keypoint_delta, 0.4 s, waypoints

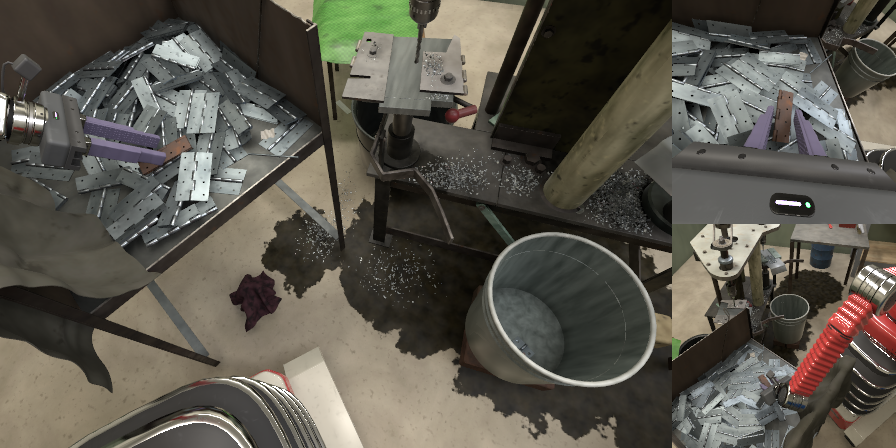R -373 520 435, 62 73 28, 46 -6 -88, 38. Camera 1147, -6 89 46, 100 7 0

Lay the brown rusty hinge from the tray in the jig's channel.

R503513501500499500501499501
